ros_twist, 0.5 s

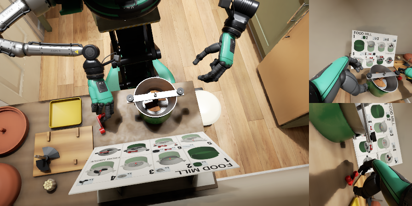R 445 -188 59, 31 -45 -84, 90 43 11, 44, tips 15 18 124, 24 76 125, 6 77 125, -10 40 66, -22 39 60. L 435 176 205, 2 -72 -70, -100 -3 0, 44, tips 15 -17 124, 23 -76 125, 6 -76 125, -10 -40 67, -22 -39 59. Base. Camera 736 -51 800, -35 9 -93, 24 97 0

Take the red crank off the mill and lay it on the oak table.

right_twist: {linear: {x: -0.004, y: 0.008, z: -0.019}, angular: {x: -0.06, y: -0.18, z: -0.28}}
right_gripper: {position: 0.044}
right_thumb: {thumb_x: 0.000, thumb_y: 0.000, thumb_z: 0.000}
right_index: {index_x: 0.000, index_y: 0.000, index_z: 0.000}
right_middle: {middle_x: 0.000, middle_y: 0.000, middle_z: 0.000}
right_ring: {ring_x: 0.000, ring_y: 0.000, ring_z: 0.000}
right_little: {little_x: 0.000, little_y: 0.000, little_z: 0.000}
left_twist: {linear: {x: 0.000, y: 0.000, z: 0.000}, angular: {x: 0.00, y: 0.00, z: 0.00}}
left_gripper: {position: 0.044}
left_thumb: {thumb_x: 0.000, thumb_y: 0.000, thumb_z: 0.000}
left_index: {index_x: 0.000, index_y: 0.000, index_z: 0.000}
left_middle: {middle_x: 0.000, middle_y: 0.000, middle_z: 0.000}
left_ring: {ring_x: 0.000, ring_y: 0.000, ring_z: 0.000}
left_little: {little_x: 0.000, little_y: 0.000, little_z: 0.000}
cmd_vel: {linear: {x: 0.000, y: 0.000}, angular: {z: 0.000}}
